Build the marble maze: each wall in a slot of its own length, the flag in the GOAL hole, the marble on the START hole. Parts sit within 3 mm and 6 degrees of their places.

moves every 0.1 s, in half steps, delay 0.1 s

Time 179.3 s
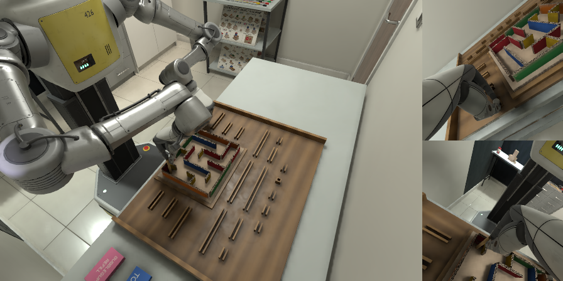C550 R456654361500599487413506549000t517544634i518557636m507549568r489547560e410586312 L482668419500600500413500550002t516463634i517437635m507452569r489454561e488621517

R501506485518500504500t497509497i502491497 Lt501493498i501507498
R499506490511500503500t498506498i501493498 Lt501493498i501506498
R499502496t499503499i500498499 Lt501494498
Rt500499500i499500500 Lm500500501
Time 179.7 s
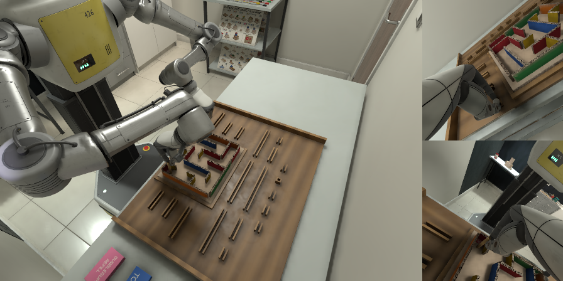C550 R456655359497600498413498549000t517543634i518557636m507549568r489547560e408588311 L482668419500600500413500550003t516463634i517436635m507451568r489453560e488621517

Ri500501500 Lr500501501
Ri500501500 Li501505498
Rt500499500i500501500 Lm500500501
Rt500497500i500503500 Lr500500501
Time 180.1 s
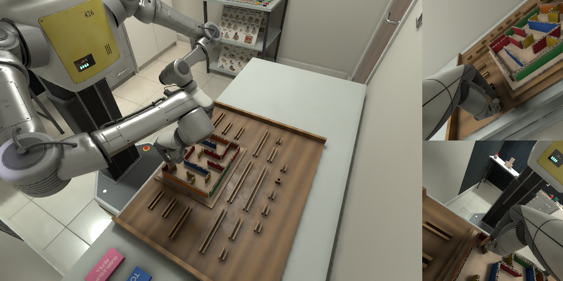C550 R456655359497600499413498549000t517542635i518558636m507549568r489547560e408588311 L482668419500600500413500550003t516463634i517436635m507451569r489454561e488621517

Rt499493499i499507499m500499503r500499503 Lt500495499i500505499
Rt499493500i499508500m500497505r500497506
Rm500499508r500497507
Rm500500505r500498507
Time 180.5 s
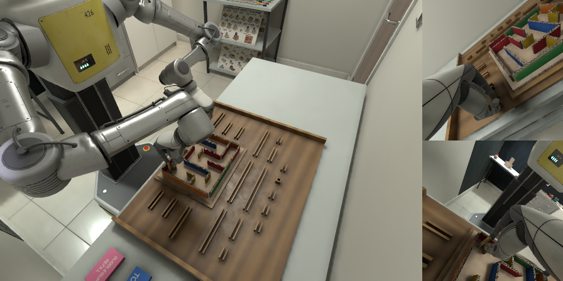C550 R456655359497600498413498549003t516536634i517564635m507547571r489545563e408588311 L482668419500600500413500550003t516463634i517436635m507452569r489454562e488621517

Rm500500503
Rm499500502r500500503
Rm499500502
Rm500500502 L498496501
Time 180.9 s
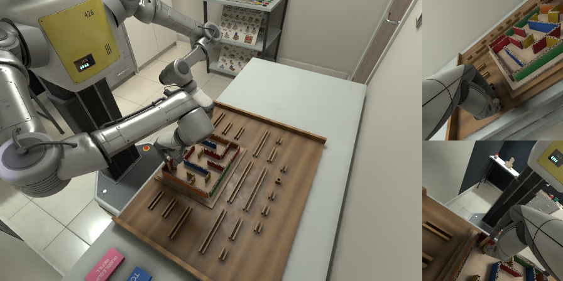C550 R456655359497600498413498549007t516534634i517567636m507546576r489543570e408588311 L482668419500600500413500550003t516463634i517436635m507452569r489454562e488621517

Rm500500502 L498482501
R498498501m500500503 L498462494
R498488501 L499440466510498509500
R498472501 L500430432522498520500e550460386
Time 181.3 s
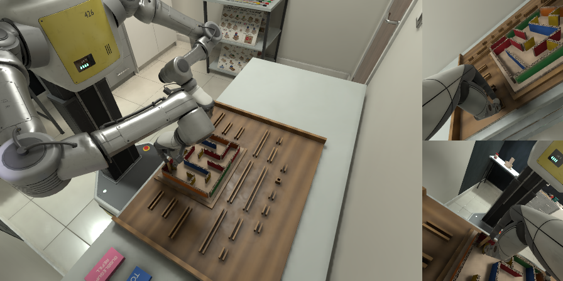C550 R456655359497600498413498549007t516534634i517567636m507546579r489544571e408588311 L482664419500600500413500550003t516463634i517436635m507452569r489454562e489620516

R497448497 L503444396532498533500e552452341
R495430491500504500500i500501500 L500470382535500537500e545434333
R487422473502518499500t499496500i499505500 L497490408527500529500e528446377
R476426447502536499500t499493500i499508500 L495498453513498515500e510472435
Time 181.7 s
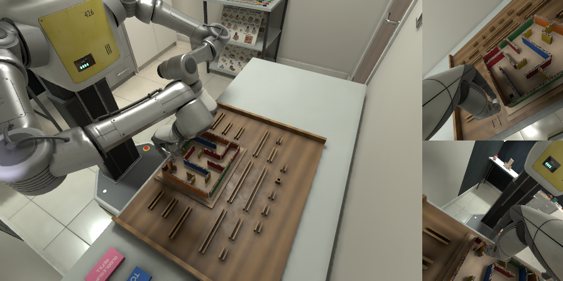C550 R456646358497600498413498550007t516534634i517567636m507547580r489544571e407582309 L482655402480596519415473546003t516463634i517436635m507452569r489454562e498611488

R464444424501554497500t498490500i499510500e411456443 L496502489504498505500
R460466412501562496500t498489500i500511500 L497500499
R465484421501554497500t498489500i500511500
R476494441501538497500t498489499i500511499
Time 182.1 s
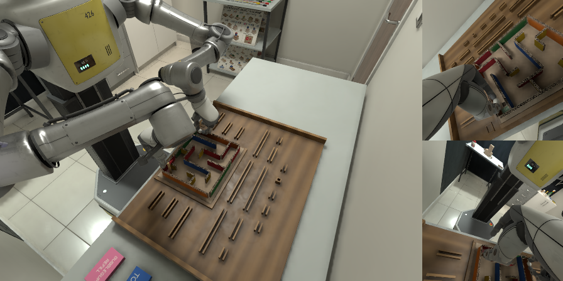C550 R450634344499600499435500576022t514524635i516578636m507547580r489544571e390573299 L481654396473593525417465544003t516463634i517436635m507452569r489454562e499608480

R488500470500520500500t499490499i500509499
Ri500506500
hold
hold
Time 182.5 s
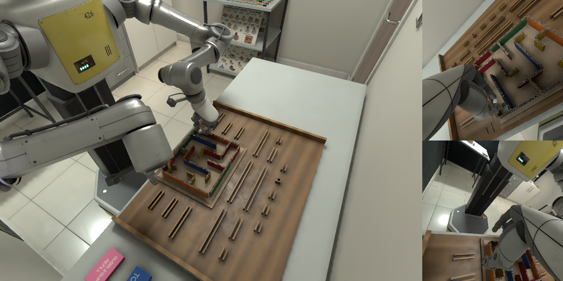C550 R447634336500600500450500586041t512512634i516590635m507547580r489544571e381572295 L481655395473593525417465544003t516463634i517436635m507452569r489454562e499608480

hold
hold
L499498504
R499498504
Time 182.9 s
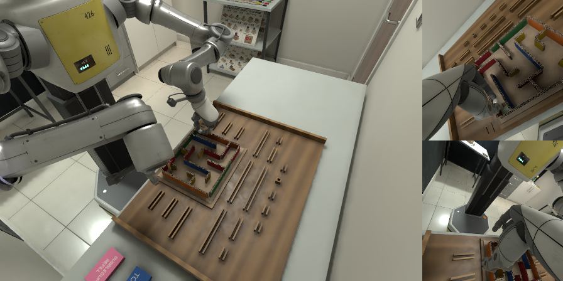C550 R447634336500600500449500586042t512510634i516591636m507547580r489544571e381572295 L481655395474593525417465544003t516463634i517436635m507452569r489454562e499608480

Lt500494498i501506498m500501501
hold
hold
hold
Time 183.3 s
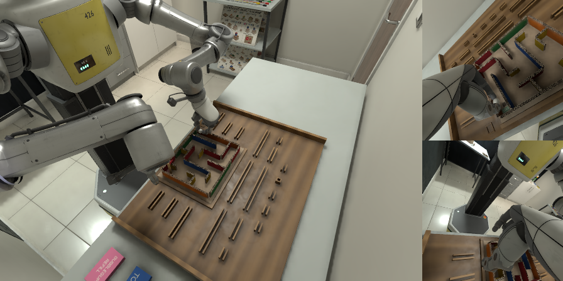C550 R447634336500600500449500586042t512510634i516591636m507547580r489544571e381572295 L482655396473593525417465544002t516463634i517436635m507452570r489454562e499608480

L499506504
L498512507
L498520507
L497522505
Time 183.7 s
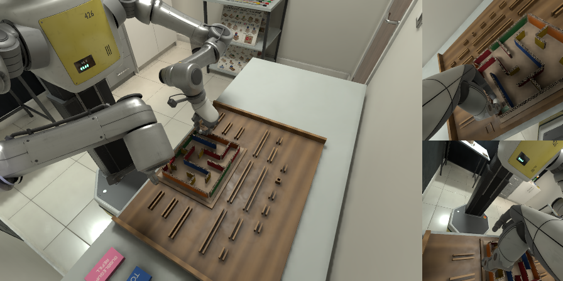C550 R447634336500600500449500586042t512510634i516591636m507547580r489544571e381572295 L481656396473593525417465544002t516463634i517436635m507453570r489454562e499609481

L497522503
L495520504
L497516503
L497512503
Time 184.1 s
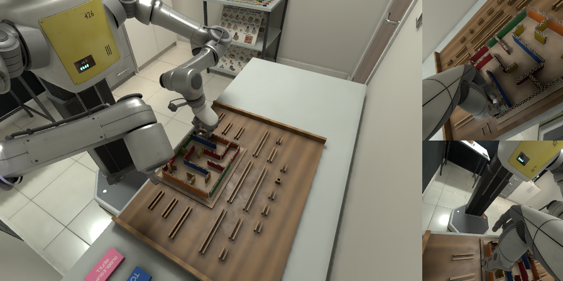C550 R447634336500600500449500586042t512510634i516591636m507547580r489544571e381572295 L481661397473593525417465544002t516463634i517436635m507453570r489454562e498611482

L497508503
L497506503t500496499i501504499
Lt500499500i500501500
Lt500501500i500499500
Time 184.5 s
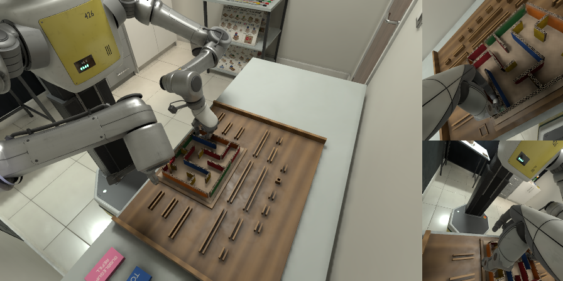C550 R447634336500600500449500586042t512510634i516591636m507547580r489544571e381572295 L481663397473593525417465544003t516463634i517436635m507453570r489454562e497613482

hold
Li500499500
Lt500500499i500498500
hold
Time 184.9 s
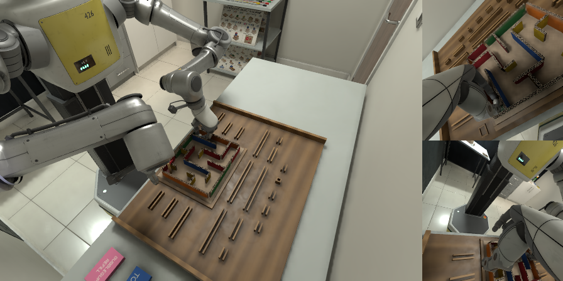C550 R447634336500600500449500586042t512510634i516591636m507547580r489544571e381572295 L481663397474593525417465544005t516465634i517436635m507453570r489454562e497613482

Li499498500
hold
hold
Lt500501501i499496501
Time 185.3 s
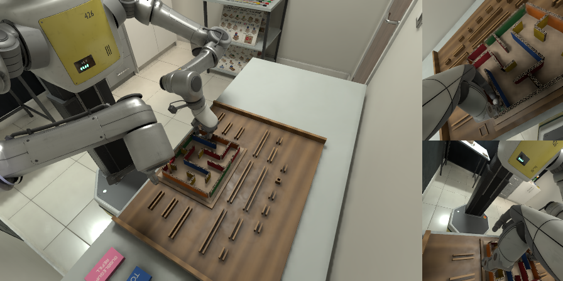C550 R447634336500600500449500586042t512510634i516591636m507547580r489544571e381572295 L481663397473593525417465544005t516465633i517435635m507452570r489454562e497613482

hold
Li499495501
hold
hold
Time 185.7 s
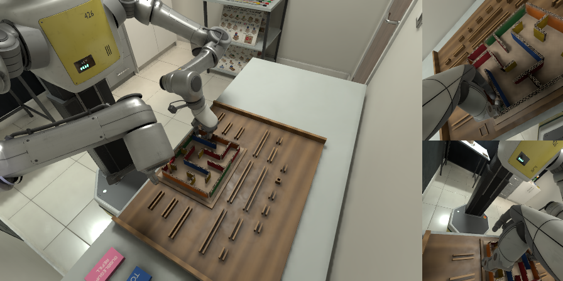C550 R447634336500600500449500586042t512510634i516591636m507547580r489544571e381572295 L481663397474593525417465544007t516466634i517434635m507452570r489454562e497613482

Lt500502500i499494501
Li499493501
hold
Li499493501
Li499493501
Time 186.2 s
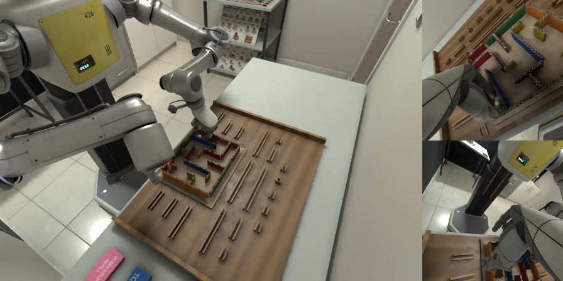C550 R447634336500600500449500586042t512510634i516591636m507547580r489544571e381572295 L481663397474593525417465544009t515468634i517432635m507452570r489454562e497613482

R501498502
L501502502501500502500i499493501
hold
hold
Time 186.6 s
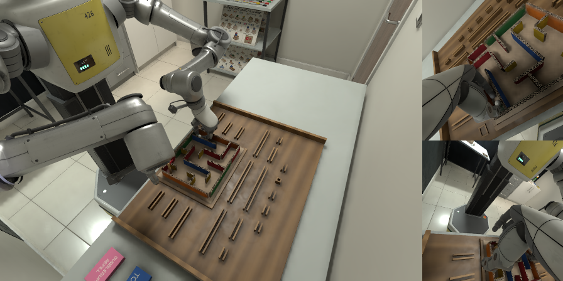C550 R447634336500600500449500586042t512510634i516591636m507547580r489544571e381572295 L481663397473593525417464544009t516468634i517432634m507452570r489454562e497613482

hold
L499498498505500509500
L501496496511498520500i499492502
L501496496511498521500e502486480
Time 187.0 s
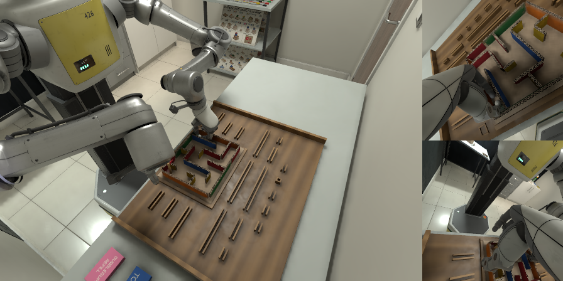C550 R447634337500600500449500586042t512510634i516591636m507547580r489544571e381572295 L481662397469591527419460543010t516468634i516430635m507452570r489454562e497612481

L497496499510498518500
L496498501506500511500i500495501
L496498501
L499490503i500498500
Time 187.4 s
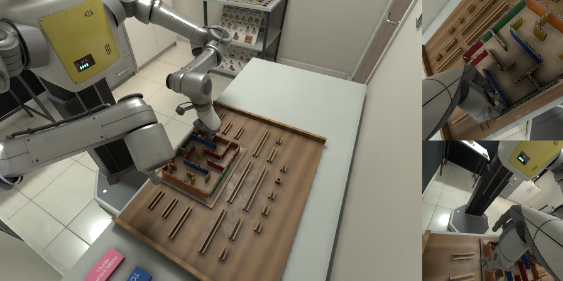C550 R447634336500600500449500586042t512510634i516591636m507547580r489544571e381572295 L480661396460586532423449539012t515468634i516427636m507452570r489454562e498610479

L500482500497500499500i500499500
L500472500497500497500i500502500m500500502r500501502e514468497
L501462504497500497500t500501500i500504500m500501506r500502505e521450499
L506436519492500490500m500500503r500502507e524444521
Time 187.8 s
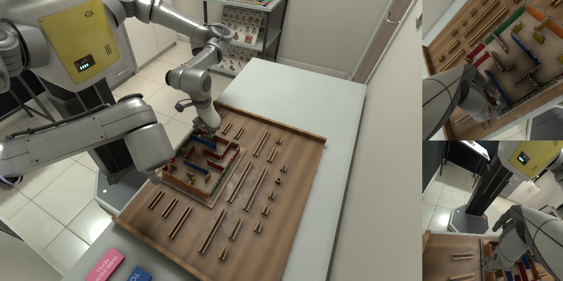C550 R447634336500600500449500586042t512510634i516591636m507547580r489544571e381572295 L480658396461586531423451540012t515468634i516427636m507453571r489455563e499607479

L517414539482500479500t499503500i500501499m500500502
L531402568470502461500t499506500i500496499m500500502r500500504
L540408588460504450500t499508500i500492500r500500502
L535432585463504453500t498510500i500489500m499500502
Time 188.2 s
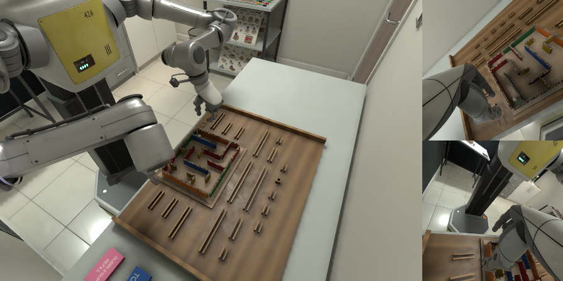C550 R447634336500600500449500586042t512510634i516591636m507547580r489544571e381572295 L486641404479596517415473546016t515473634i516427635m507453575r489456570e503597489

L526458565471502465500t498511500i500489500m499500502r500500501
L513482533485500482500t498511500i500489500m500500504
L506496511496500493500t499509500i500492500
Li500495500
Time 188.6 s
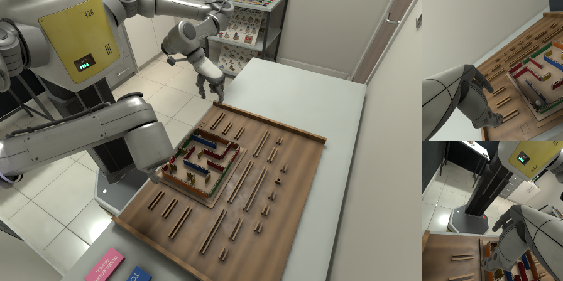C550 R447634337500600500449500586042t512510634i516591636m507547580r489544571e381572295 L492633415500600499413500550036t513486634i516412635m507453579r489456571e502595510

hold
hold
hold
hold
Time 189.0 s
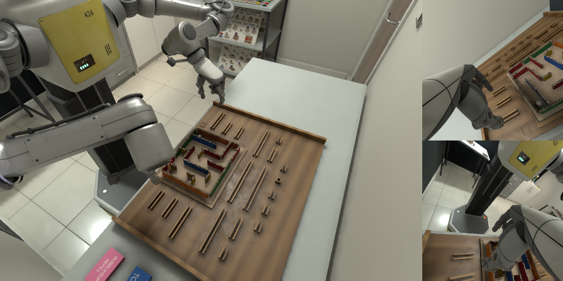C550 R447634337500600500449500586042t512510634i516591636m507547580r489544571e381572295 L492634415500600500413500550042t512489634i516409635m507453580r489456571e501595510

hold
hold
hold
hold
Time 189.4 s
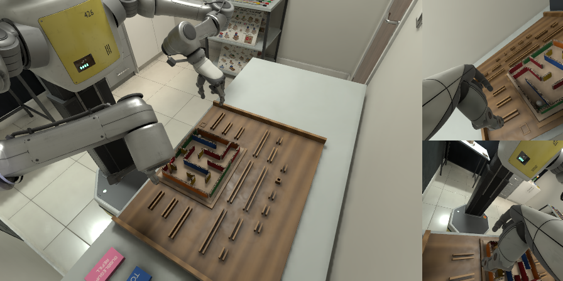C550 R447634336500600500449500586042t512510634i516591636m507547580r489544571e381572295 L492634415500600500413500550042t512489634i516409635m507453580r489456571e501595510

hold
hold
hold
hold
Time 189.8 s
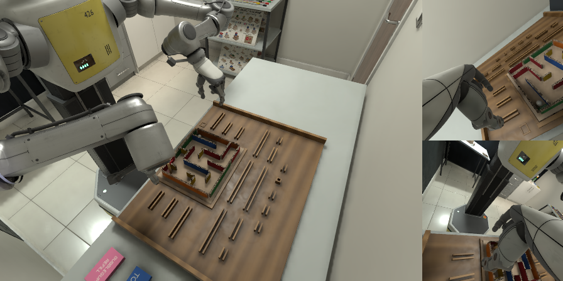C550 R447634337500600500449500586042t512510634i516591636m507547580r489544571e381572295 L492634415500600500413500550042t512489634i516409635m507453580r489456571e501595510

done
